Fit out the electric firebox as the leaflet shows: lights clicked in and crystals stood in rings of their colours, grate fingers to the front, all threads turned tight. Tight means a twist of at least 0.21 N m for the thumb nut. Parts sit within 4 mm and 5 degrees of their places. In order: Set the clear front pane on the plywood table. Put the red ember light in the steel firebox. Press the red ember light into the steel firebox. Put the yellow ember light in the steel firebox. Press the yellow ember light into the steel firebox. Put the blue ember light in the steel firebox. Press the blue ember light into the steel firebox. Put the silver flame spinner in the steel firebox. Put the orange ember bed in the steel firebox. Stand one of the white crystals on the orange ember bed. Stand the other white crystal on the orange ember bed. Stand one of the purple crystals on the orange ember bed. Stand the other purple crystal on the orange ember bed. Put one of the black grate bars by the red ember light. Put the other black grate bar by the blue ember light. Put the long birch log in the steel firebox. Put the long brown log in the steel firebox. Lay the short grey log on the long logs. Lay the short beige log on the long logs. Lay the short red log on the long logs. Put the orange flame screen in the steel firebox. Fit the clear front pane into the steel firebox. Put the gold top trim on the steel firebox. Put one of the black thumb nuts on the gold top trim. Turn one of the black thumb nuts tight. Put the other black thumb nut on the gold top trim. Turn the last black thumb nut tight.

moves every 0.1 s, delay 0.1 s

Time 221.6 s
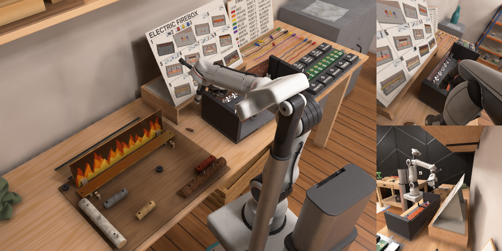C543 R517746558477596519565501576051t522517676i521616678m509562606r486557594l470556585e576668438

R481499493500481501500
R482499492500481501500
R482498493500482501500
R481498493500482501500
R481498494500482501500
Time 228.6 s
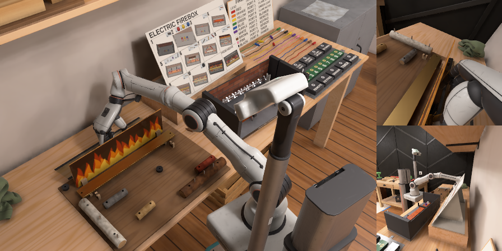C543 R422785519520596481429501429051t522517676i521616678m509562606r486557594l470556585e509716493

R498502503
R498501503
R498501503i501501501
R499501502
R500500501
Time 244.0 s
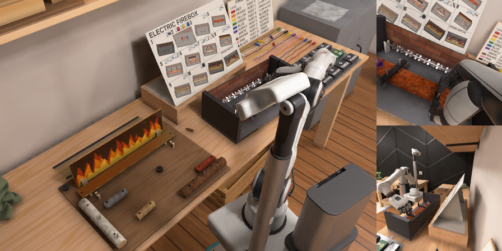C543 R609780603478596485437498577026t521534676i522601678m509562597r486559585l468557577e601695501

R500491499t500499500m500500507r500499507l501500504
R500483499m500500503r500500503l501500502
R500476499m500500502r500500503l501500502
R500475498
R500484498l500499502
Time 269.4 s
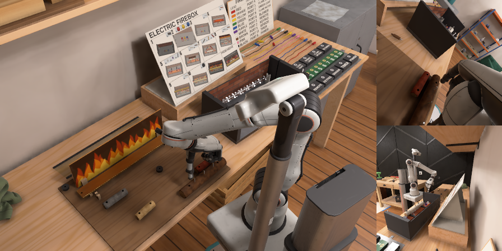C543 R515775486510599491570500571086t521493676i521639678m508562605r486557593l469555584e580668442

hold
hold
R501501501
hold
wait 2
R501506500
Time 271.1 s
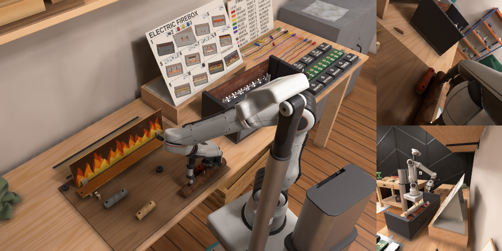C543 R515784486509599490570500572086t521493676i521639678m508562605r486557593l469555584e576668443

Rt500507501i500496500
Rt500506500
Rt500504500i500496500
Rt500498500i500496500
Ri500496500
Rt500505500i500498500
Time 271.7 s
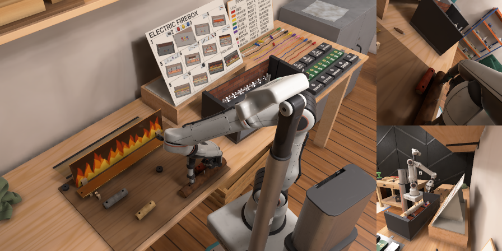C543 R515784486510599490570500572078t521499677i521635678m508562605r486557593l469555584e576668443

Rt500513501i500492502m500500496r500501497l501501497
Rt500519501i500486502r500500496l501501496
Ri500483502m501500495r500500496
R501499500i501483501m501500495r500500496l501501496
R501494500r500500496
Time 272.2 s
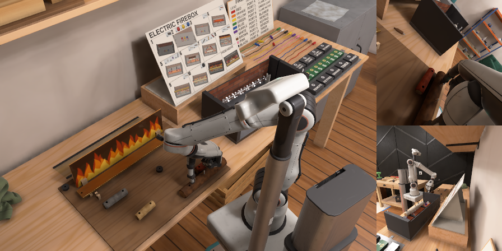C543 R515784486510599491570500572075t521502677i521633679m509562601r486557590l470556581e576668443

R501486501m500500496r500501496l501501497
R501477501m500500496r500501496l500501497
R501470501
R502460502m500500496r500501496l500501497
R503452506m500500496r500501496l500501497
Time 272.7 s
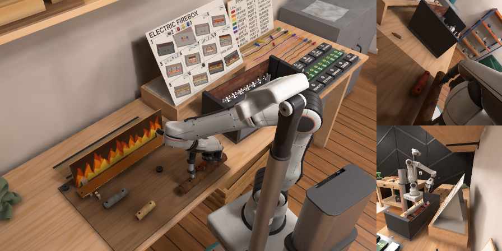C543 R515775486509599490570501572075t521501677i522632679m509562594r486558584l470558576e581668442

R507449512500501499500
R511452519t501516501m500501497r499502498
R516457528
R520465535500501499500
R523472541
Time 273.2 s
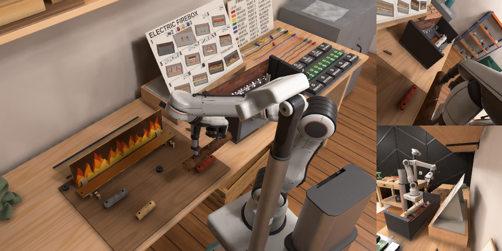C543 R520749494509599490570501571075t522501677i522632679m509563589r486560580l469559573e590670437

R525480545501501499500
R527487547501501499500
R528490548
R527491548502501499500
R527492549
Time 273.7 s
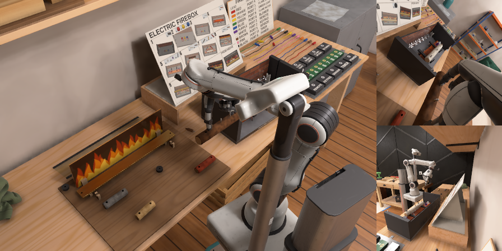C543 R533739518508599488571503570076t522501677i522632679m509563589r486560580l469559573e586670432

R527493547503501499500
R528492548
R527492548502501499500
R527492548
R527492548503501499500
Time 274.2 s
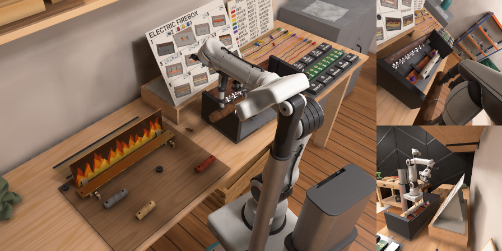C543 R547735544508599488573503568076t522501677i522632679m509563589r486560580l469559573e576668437

R528492548503501499500
R528492548502501499500
R527492548502501499500
R527492548
R527494547502501499500
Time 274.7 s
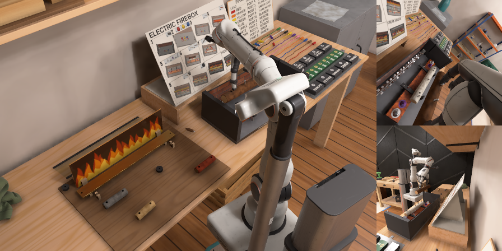C543 R562730570508599488574502567076t522501677i522632679m509563589r486560580l469559573e568668454

R527500547
R527507547503501499500
R525519542
R520531535502501500500
R515541526
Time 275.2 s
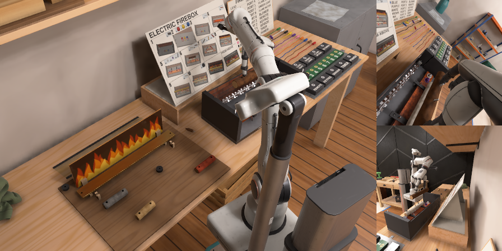C543 R575733595508599488575501566076t522501677i522632679m509563589r486560580l469559573e566674475

R509544516
R505538507
R502531502
R500525500
R499521499
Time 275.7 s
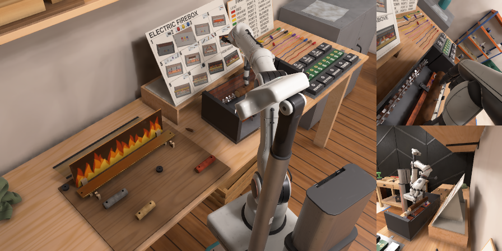C543 R580754603508599489576501565076t522501677i522632679m509563589r486560580l469559573e566677483

R499512499
hold
hold
hold
hold
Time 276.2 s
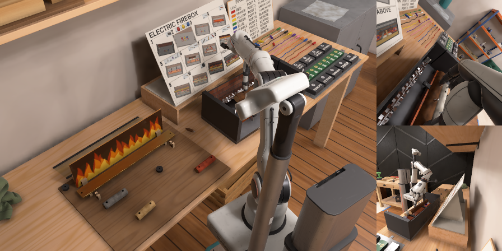C543 R580760604508599490576500565076t522501677i522632679m509563589r486560580l469559573e566677484

hold
R500498498
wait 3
R500499499
R501502498
R501504498501499500500
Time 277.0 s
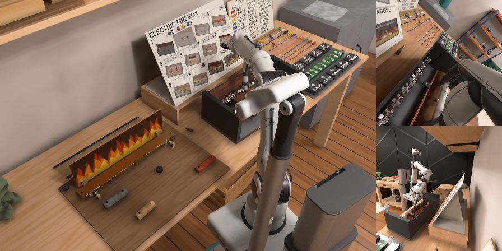C543 R580760603508599490576500565076t522501677i522632679m509563589r486560580l469559573e566677484

R500503498
R500502498501499500500t499516501m500501500r500501499
R500503499
R501503499
R500502499
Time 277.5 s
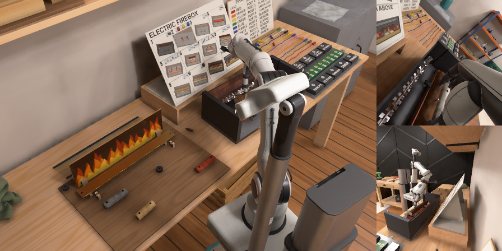C543 R580763603508599491575500566076t521501677i522632679m509564589r486561580l469559573e566677483

R500502499
R500503499
R500503499
R500503499
R500503499
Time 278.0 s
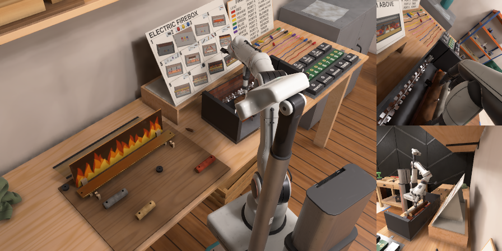C543 R580765603508599491575500566076t521501677i522632679m509564589r486561580l469559573e566677483

R501504499
R501504499
R500504498
R500503499
R500503499
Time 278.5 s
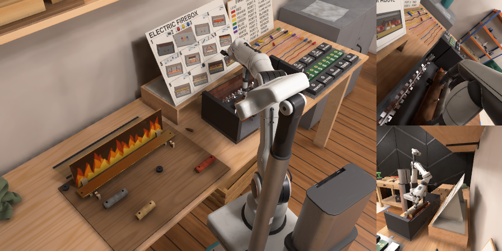C543 R580768603508599491575500566076t521501677i522632679m509564589r486561580l469559573e566678484

R500502499
R500501499
R500501499t501517501i500485502
R500501499
R500500498
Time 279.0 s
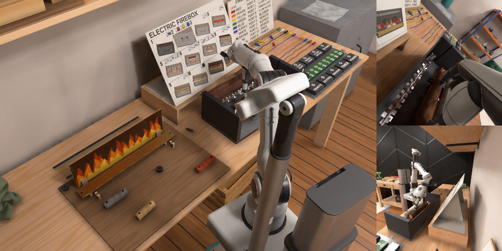C543 R580770603508599491575500566076t521501677i522633679m509564589r486561580l469559573e566678484

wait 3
R501500499t500508501i500492501
Rt500499500i500499500
Ri500501500
R500500499t500499500i500502500
Rt500499500i500502500
Rt500498500i500503500
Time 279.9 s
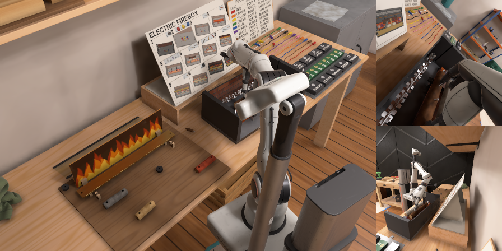C543 R580771603508599491575500566079t521499677i521636679m509564589r486561580l469559573e566678484

Rt500497500
Ri500500501
Rt500496500i501500500m500498507r500497504l500500504
Ri500500499m500498510r500496505l500499505
R500494499m500499508r500496505
R500487499i499505498m500500504r500499503
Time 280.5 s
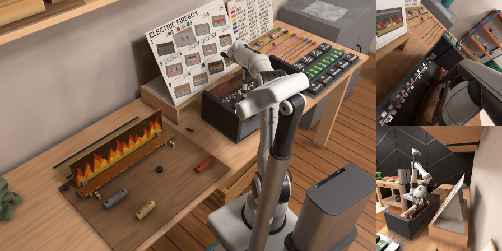C543 R580771603508599491575500566084t521494677i522635680m509562595r486558583l469559576e566678485

R500480499i500507497r500500502l501499502
R500474499i500507497r500501502
R500477499i500506498m500500503r500500503l500500502
R500488499t500499500m500500505r500500503l500500502
Ri500506498r500500503l500500502
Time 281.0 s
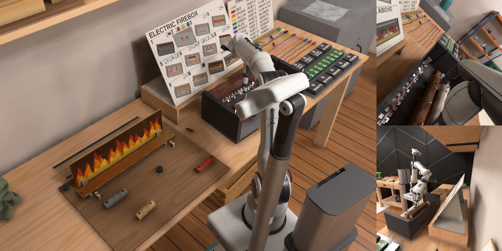C543 R580761603508599491575500566084t521493677i521634680m509562600r486557587l469557579e566677482

R500500499m499500503r500500503l500500502
Rr500500503l500500502
Ri501507498m500500502
Rt500498500i503509498m499501517
Rt500495499i507512497m498513545r500500501l501499501
